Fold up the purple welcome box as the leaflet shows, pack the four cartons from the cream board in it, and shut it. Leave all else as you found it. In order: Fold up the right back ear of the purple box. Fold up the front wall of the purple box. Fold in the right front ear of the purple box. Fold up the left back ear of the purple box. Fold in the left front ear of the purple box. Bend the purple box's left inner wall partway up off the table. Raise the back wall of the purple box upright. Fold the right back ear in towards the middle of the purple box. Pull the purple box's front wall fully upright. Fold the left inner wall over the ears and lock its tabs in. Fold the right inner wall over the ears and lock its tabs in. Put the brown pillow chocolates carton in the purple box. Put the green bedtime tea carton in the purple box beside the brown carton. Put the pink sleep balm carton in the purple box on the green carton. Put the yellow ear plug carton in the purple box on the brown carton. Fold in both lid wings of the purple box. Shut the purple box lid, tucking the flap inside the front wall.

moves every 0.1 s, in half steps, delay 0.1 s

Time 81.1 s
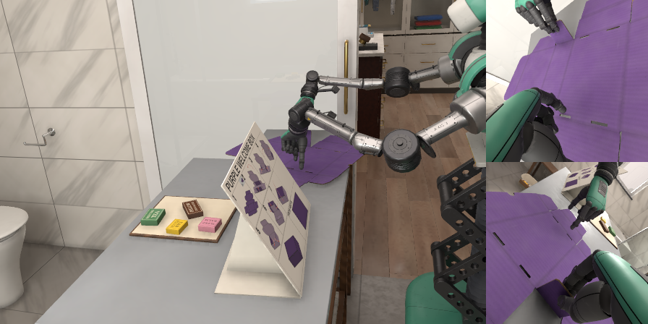C523 R550649678486599491466486407000t514540624i519554625m504550624r490543556l478542551e642609687 L533651609496599491520492402055t515501624i515406625m506456574r490460567l479461560e597619534

Rt498528487 L465498488500464500500
L465498488501464502500
L467498488499464503500
L467498488499464503500
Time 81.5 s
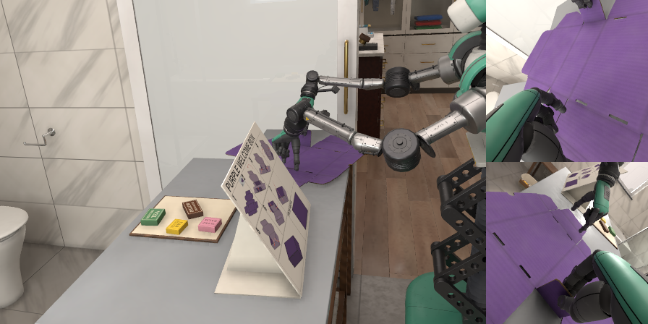C523 R550650678486599491466486407000t514540624i519554625m504550624r490543556l478542551e642609687 L526651606499599490545491411055t515501624i515406625m506456574r490460567l479461560e597618534

L465498488499464503500
L464498486501462502500
L467498488500462500500
Rt497528486 L467500488498464501500
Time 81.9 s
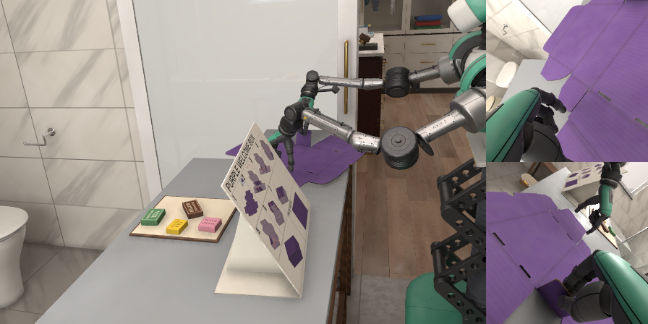C523 R550650678486599491466486407000t514540624i519554625m504550624r490543556l478542551e642609687 L518651604502599489567491427055t515501624i515406625m506456574r490460567l479461560e596617536

L467500488499464503500
L468506487499466503500
L478524490501474502500
L489538493500486500500
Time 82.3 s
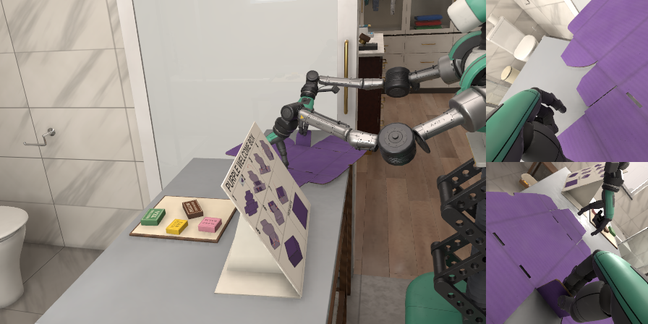C523 R550650678486599491466486407000t514540624i519554625m504550624r490543556l478542551e642609687 L513655601503599490582491443055t515501624i515406625m506456574r490460567l479461560e595615539

L500534494
L506520494
L514508491
L520502485501498502500e507510468
